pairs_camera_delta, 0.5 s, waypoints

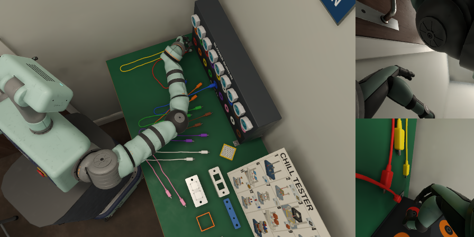R 63 -353 1196, 75 -10 65, -36 -88 29, 11, tips 17 22 91, 15 53 92, 5 37 54. L -518 -188 983, 69 -28 -67, 62 70 35, 81, tips 13 10 103, 18 -89 104, 3 -90 105. Base. Camera 1875, 0 -31 -95

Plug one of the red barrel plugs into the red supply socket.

R: position x=-43 y=-2 z=-57 rotation rx=-0.1 ry=-0.1 rz=-0.3 grip=+26 thumb thumb_x=-5 thumb_y=-17 thumb_z=+4 index index_x=-2 index_y=+19 index_z=+4 middle middle_x=+0 middle_y=-1 middle_z=+8 | L: position x=+0 y=+0 z=+0 thumb thumb_x=+0 thumb_y=+0 thumb_z=+0 index index_x=+0 index_y=+0 index_z=+0 middle middle_x=+0 middle_y=+0 middle_z=+0 | base forward=+0 left=+0 turn_left=+0.0
